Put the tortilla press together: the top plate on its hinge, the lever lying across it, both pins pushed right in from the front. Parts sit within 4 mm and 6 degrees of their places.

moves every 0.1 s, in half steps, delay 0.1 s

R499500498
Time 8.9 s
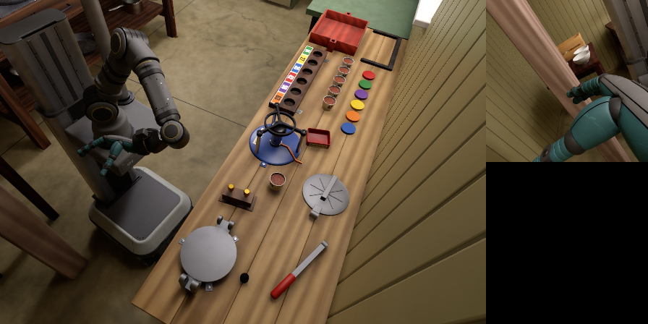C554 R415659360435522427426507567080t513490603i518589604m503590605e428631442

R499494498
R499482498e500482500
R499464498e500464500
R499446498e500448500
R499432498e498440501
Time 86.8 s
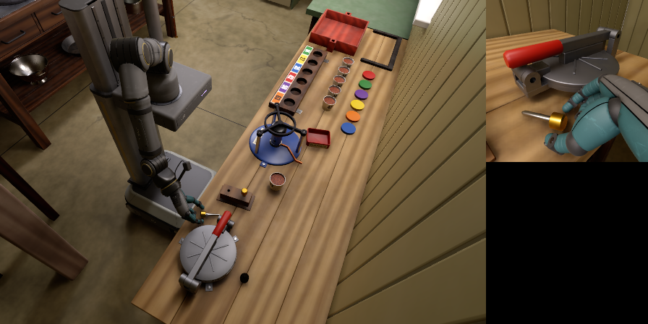C554 R480722356568573503504500400022t513516604i513563605m505537562e434625422

hold
Rt500502500i500498500
R500500500t500504500i500496500
hold
Rt500504500i500496500
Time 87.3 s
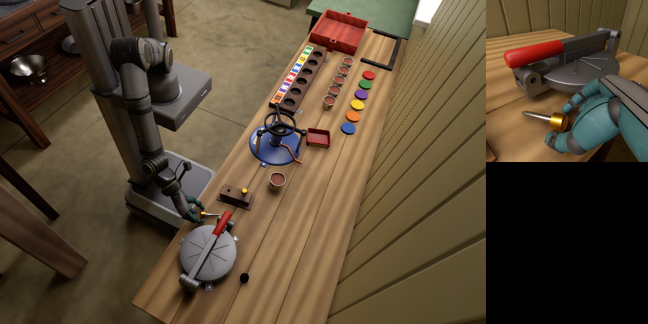C554 R481722356568573503504500400018t513518604i513561605m505537562e434624422

Rt500503500i500496500
Rt500503500i500496500
Rt500503500i500496500
Rt500503500i500496500
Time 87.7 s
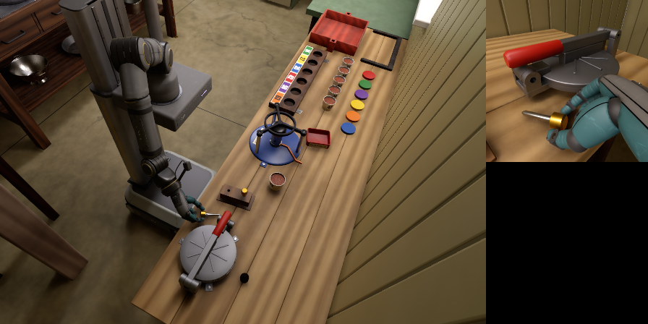C554 R480722356568573503504500400012t513521604i513557605m505537562e434625422

Rt500503500i500496500
Rt500503500i500496500
Rt500499500i500498500
Rt500506498i501494498
Rt501514496i502487495m500500497
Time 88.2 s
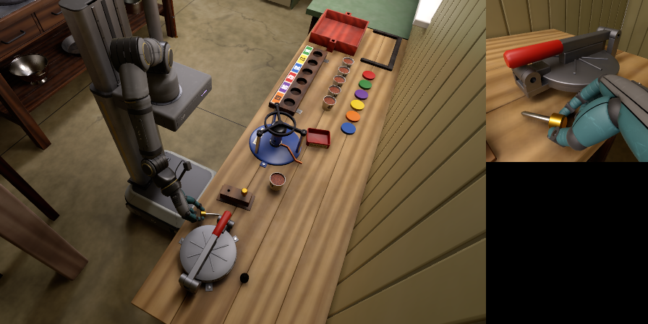C554 R480722356568573503504500400009t513523604i513553605m505537562e434625422

Rt502520494i503482493
R500496500t502519494
R500484500m500500497
R500468500i503482493
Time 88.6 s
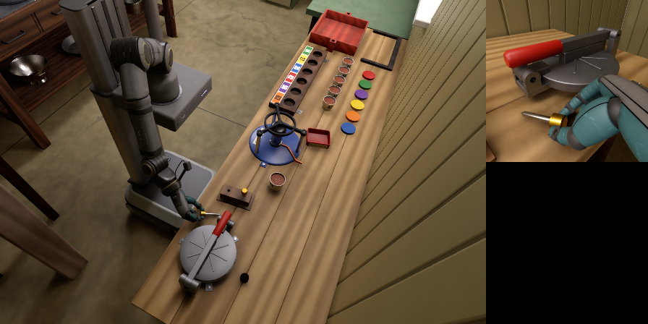C554 R480722356568573503504500400006t513525604i513552605m505537559e434625422

R501452502500504500500m500500497
R497442503501510497500
R490446508500524496500t502519493m500500498
R482458513500540489500
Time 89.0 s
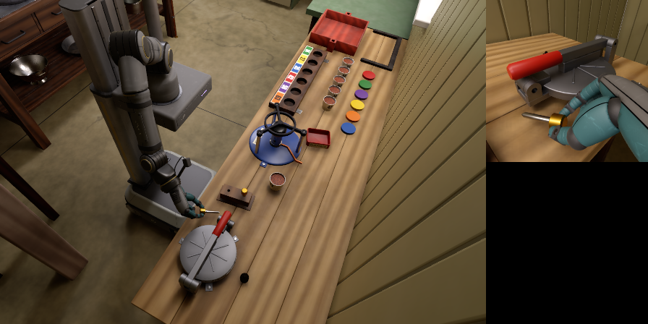C554 R480716356568573502502500400006t513525604i513551605m505537556e434620425

R474472521499556485500m500500498
R466484524497566482500
R472494522496562484500
R480504514495552487500m500501499
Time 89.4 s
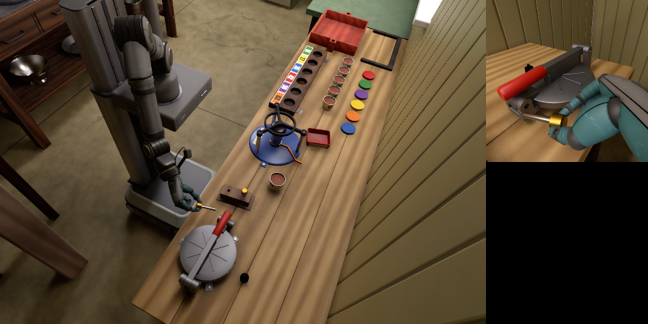C554 R477711358572568484478501402006t513526604i513552605m506537554e438614431

R500516504496534491500
R517524494
R527526487499508498500
R529524487
